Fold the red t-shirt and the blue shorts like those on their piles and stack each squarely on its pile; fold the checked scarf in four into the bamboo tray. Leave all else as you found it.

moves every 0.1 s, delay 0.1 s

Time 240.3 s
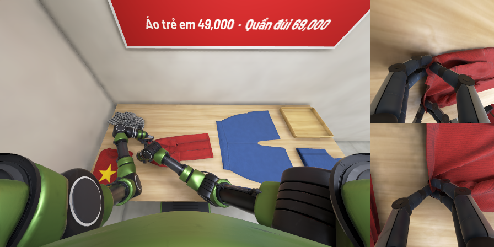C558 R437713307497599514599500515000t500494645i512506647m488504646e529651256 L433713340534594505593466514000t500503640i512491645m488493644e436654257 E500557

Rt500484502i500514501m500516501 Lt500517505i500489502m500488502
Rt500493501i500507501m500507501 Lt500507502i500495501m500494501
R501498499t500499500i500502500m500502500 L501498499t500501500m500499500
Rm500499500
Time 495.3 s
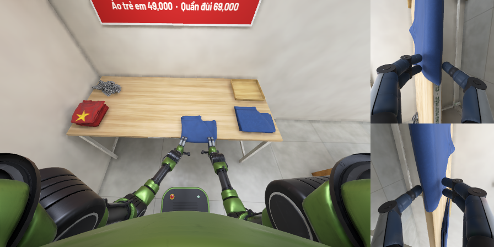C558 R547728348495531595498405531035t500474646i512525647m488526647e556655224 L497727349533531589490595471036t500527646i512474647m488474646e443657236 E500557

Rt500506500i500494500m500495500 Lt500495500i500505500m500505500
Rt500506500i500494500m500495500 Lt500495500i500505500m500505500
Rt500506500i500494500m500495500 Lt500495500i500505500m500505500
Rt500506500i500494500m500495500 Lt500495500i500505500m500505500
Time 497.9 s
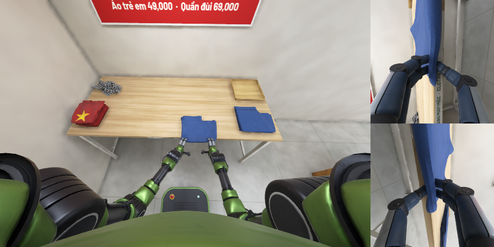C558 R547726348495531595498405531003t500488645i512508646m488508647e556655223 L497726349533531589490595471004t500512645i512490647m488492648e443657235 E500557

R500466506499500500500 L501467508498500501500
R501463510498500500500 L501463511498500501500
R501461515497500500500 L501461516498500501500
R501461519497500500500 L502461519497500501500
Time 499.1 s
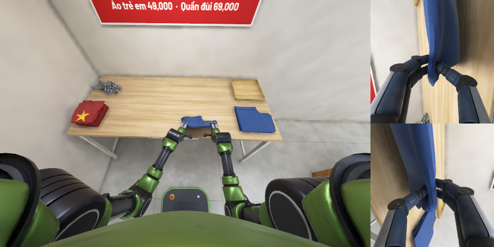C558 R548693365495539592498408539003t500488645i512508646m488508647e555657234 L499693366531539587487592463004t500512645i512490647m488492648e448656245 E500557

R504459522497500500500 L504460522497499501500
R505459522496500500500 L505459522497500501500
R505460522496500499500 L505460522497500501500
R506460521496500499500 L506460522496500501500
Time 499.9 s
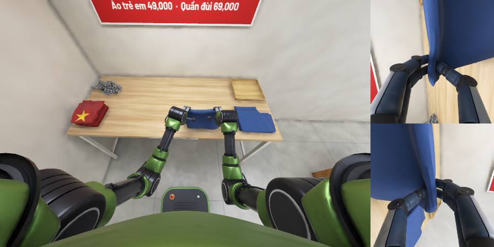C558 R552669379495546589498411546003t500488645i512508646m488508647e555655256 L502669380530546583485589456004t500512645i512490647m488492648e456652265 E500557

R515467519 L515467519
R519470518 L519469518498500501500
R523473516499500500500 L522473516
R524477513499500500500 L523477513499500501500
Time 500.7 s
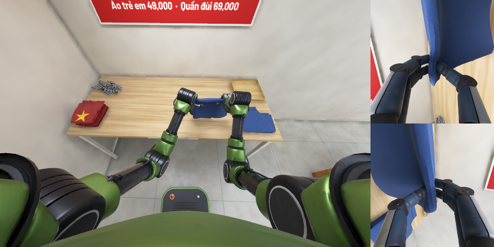C558 R563653390495550587498413550003t500488645i512508646m488508647e558650274 L513653391529550582483587453004t500512645i512490647m488492648e465643281 E500557

hold
hold
hold
hold
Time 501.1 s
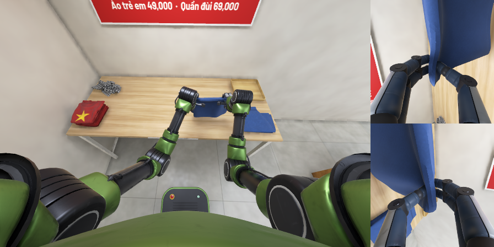C558 R564652390495550586498413550003t500488645i512508646m488508647e558649275 L515652391529550582483587453004t500512645i512490647m488492648e466642282 E500557

hold
hold
hold
hold
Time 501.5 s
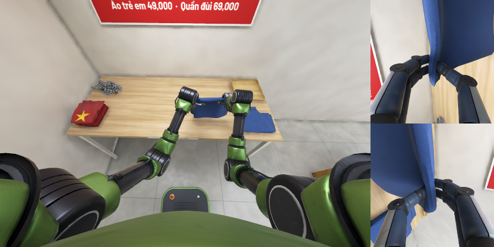C558 R564652390495550586498413550003t500488645i512508646m488508647e558649275 L515652391529550582483587453004t500512645i512490647m488492648e466642282 E500557

hold
hold
hold
hold
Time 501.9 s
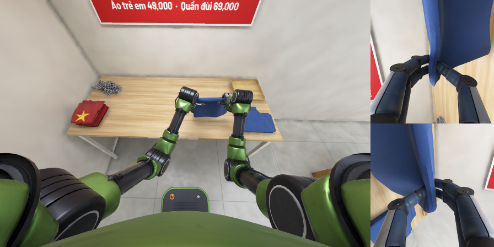C558 R564652390495550586498413550003t500488645i512508646m488508647e558649275 L515652391529550582483587453004t500512645i512490647m488492648e466642282 E500557

hold
hold
hold
hold
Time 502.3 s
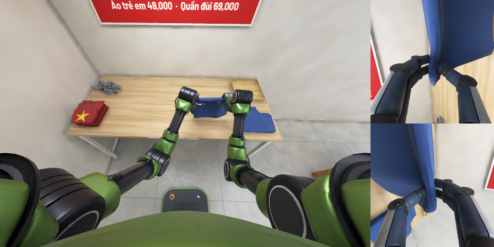C558 R564652390495550586498413550003t500488645i512508646m488508647e558649275 L515652391529550582483587453004t500512645i512490647m488492648e466642282 E500557

hold
hold
hold
hold
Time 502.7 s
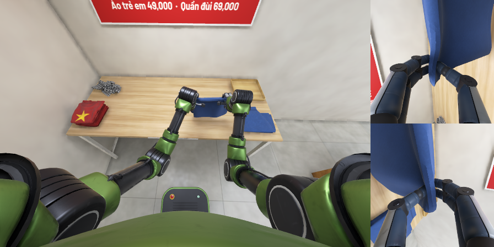C558 R564652390495550586498413550003t500488645i512508646m488508647e558649275 L515652391529550582483587453004t500512645i512490647m488492648e466642282 E500557

B501498500
B502493500
B504485500
B506477500
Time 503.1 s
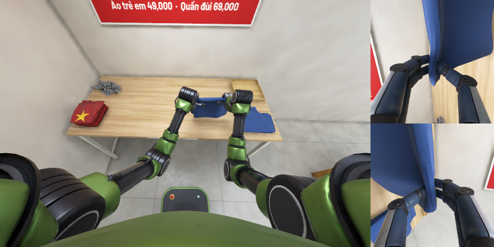C558 R564652390495550586497413550003t500488645i512508646m488508647e559649275 L515652391529550582483587453004t500512645i512490647m488492648e467642282 E500557

B509469500
B511462500
B513455500
B514449500
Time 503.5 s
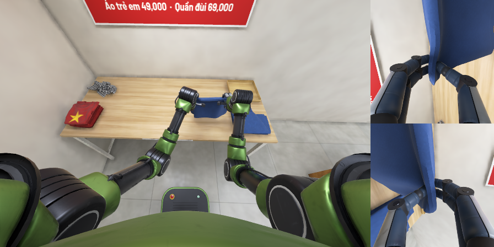C558 R564652391495550586498413550003t500488645i512508646m488508647e559649275 L515652392529550582483587453004t500512645i512490647m488492648e467642283 E500557

B515445500
B516441500
B517438500
R501499499 B518437500
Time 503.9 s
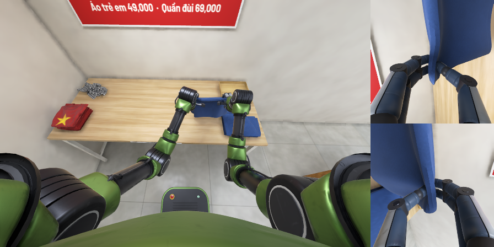C558 R564652390495550586498413550003t500488645i512508646m488508647e559649275 L515652391529550582483587453004t500512645i512490647m488492648e467642282 E500557

B518437500
B518437500
B517438500
B516441500
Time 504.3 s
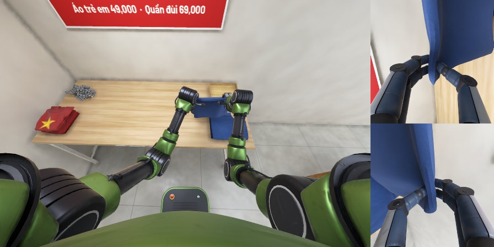C558 R564652390495550586498413550003t500488645i512508646m488508647e558649275 L515652391529550582483587453004t500512645i512490647m488492648e466642282 E500557

B515445500
B514450500
B513455500
B511462500
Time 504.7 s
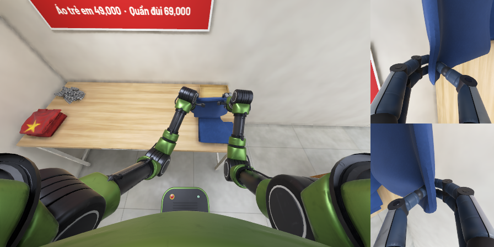C558 R563652390495550586498413550003t500488645i512508646m488508647e557649275 L514652391529550582483587453004t500512645i512490647m488492648e465642282 E500557

B509469500
B506477500
B504485500
B502493500
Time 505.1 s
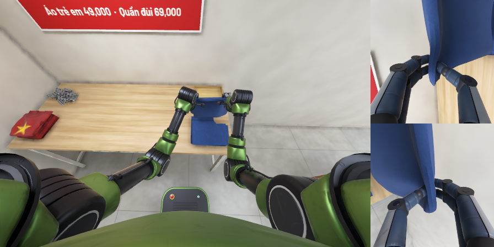C558 R563652390495550586498413550003t500488645i512508646m488508647e557649274 L514652391529550582483587453004t500512645i512490647m488492648e465642281 E500557

hold
hold
hold
hold
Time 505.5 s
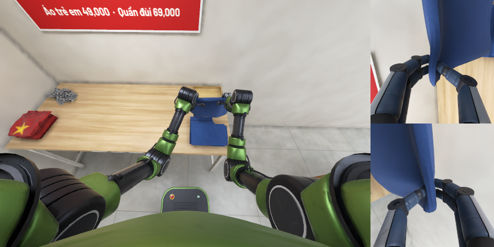C558 R563652390495550586498413550003t500488645i512508646m488508647e558649275 L514652391529550582483587453004t500512645i512490647m488492648e466642282 E500557

hold
R500499499
hold
hold
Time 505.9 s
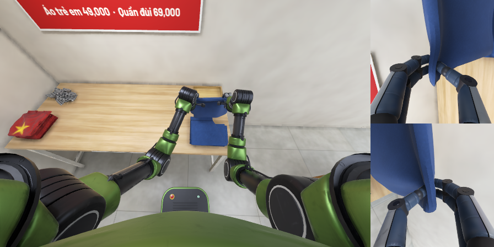C558 R564652390495550586498413550003t500488645i512508646m488508647e558649275 L515652391529550582483587453004t500512645i512490647m488492648e466642282 E500557

hold
hold
hold
hold
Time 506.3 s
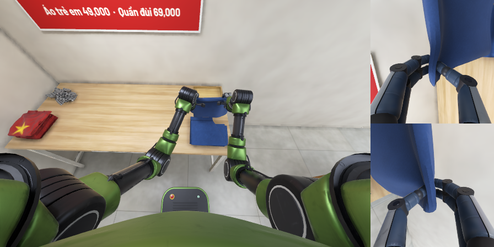C558 R564652390495550586498413550003t500488645i512508646m488508647e558649275 L515652391529550582483587453004t500512645i512490647m488492648e466642282 E500557

hold
hold
hold
hold
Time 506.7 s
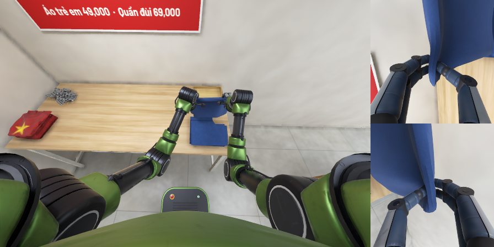C558 R564652390495550586498413550003t500488645i512508646m488508647e558649275 L515652391529550582483587453004t500512645i512490647m488492648e466642282 E500557

hold
hold
hold
hold
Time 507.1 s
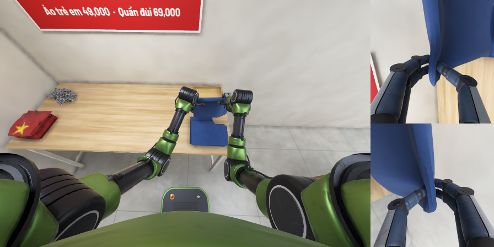C558 R564652390495550586498413550003t500488645i512508646m488508647e558649275 L515652391529550582483587453004t500512645i512490647m488492648e466642282 E500557

hold
hold
hold
hold
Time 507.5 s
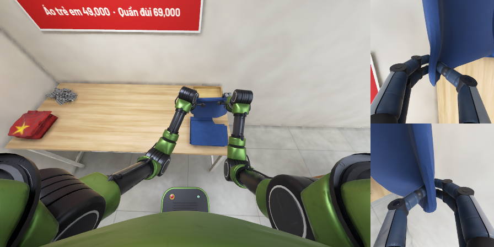C558 R564652390495550586498413550003t500488645i512508646m488508647e558649275 L515652391529550582483587453004t500512645i512490647m488492648e466642282 E500557

hold
hold
hold
hold
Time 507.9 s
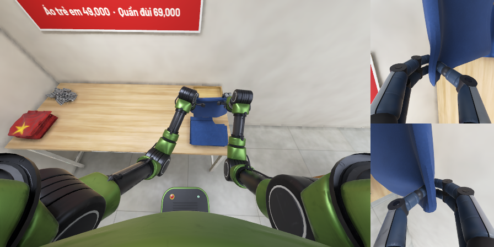C558 R564652390495550586498413550003t500488645i512508646m488508647e558649275 L515652391529550582483587453004t500512645i512490647m488492648e466642282 E500557

hold
hold
hold
hold
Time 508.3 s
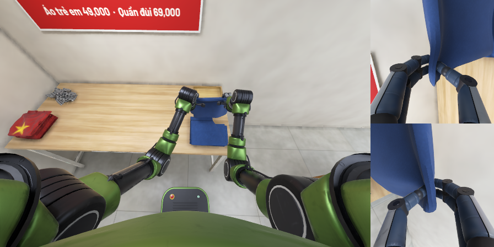C558 R564652390495550586498413550003t500488645i512508646m488508647e558649275 L515652391529550582483587453004t500512645i512490647m488492648e466642282 E500557

hold
hold
hold
hold
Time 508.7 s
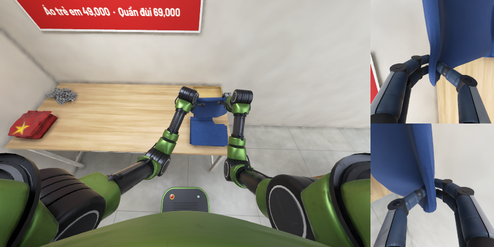C558 R564652390495550586498413550003t500488645i512508646m488508647e558649275 L515652391529550582483587453004t500512645i512490647m488492648e466642282 E500557

hold
hold
hold
hold
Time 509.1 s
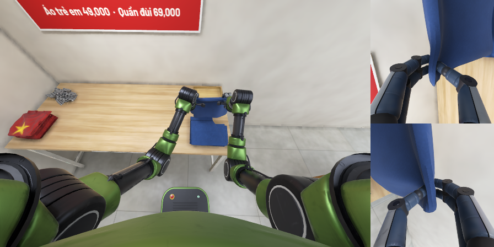C558 R564652390495550586498413550003t500488645i512508646m488508647e558649275 L515652391529550582483587453004t500512645i512490647m488492648e466642282 E500557

hold
hold
hold
hold
